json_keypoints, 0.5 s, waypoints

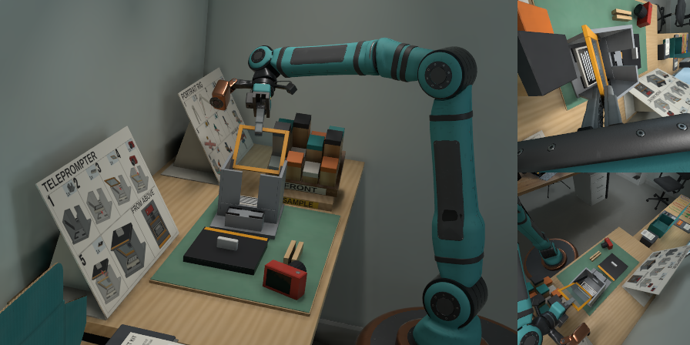R 606 -274 973, 7 70 -71, 15 69 71, 4. Base. Camera 764 1563 1542, -9 -93 -35, -99 6 10
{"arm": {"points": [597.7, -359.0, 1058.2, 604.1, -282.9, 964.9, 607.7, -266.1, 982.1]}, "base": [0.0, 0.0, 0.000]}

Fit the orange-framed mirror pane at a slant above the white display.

{"arm": {"points": [608.0, -302.1, 1000.3, 614.8, -224.7, 908.3, 617.8, -210.5, 922.7]}, "base": [0.0, 0.1, 0.000]}
